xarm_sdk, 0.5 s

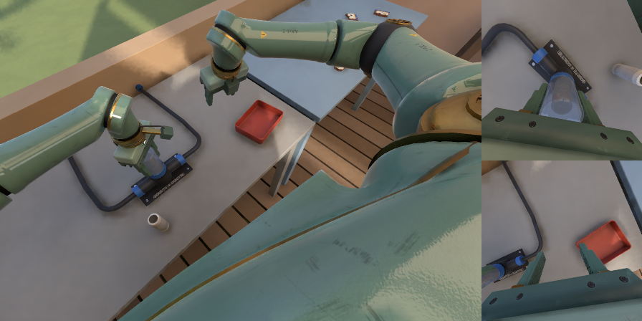R 521 -264 950, 33 -2 -94, -4 -100 1, 66. L 495 -2 864, 1 0 -100, -70 71 0, 54. Base. Camera 114 -39 1373, 40 -29 -87, -59 -81 0
right.set_servo_cartesian([520.6, -263.7, 950.0, 179.7, -19.3, -2.4])
right.set_gripper_position(510)
left.set_servo_cartesian([495.5, -2.5, 863.9, -179.7, 0.5, -135.4])
left.set_gripper_position(420)
base.move(0.0, 0.0, 0.0)

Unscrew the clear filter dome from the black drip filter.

right.set_servo_cartesian([520.8, -263.7, 949.8, 179.7, -19.3, -2.4])
left.set_servo_cartesian([495.5, -3.3, 864.4, -180.4, -0.2, -71.6])
left.set_gripper_position(345)
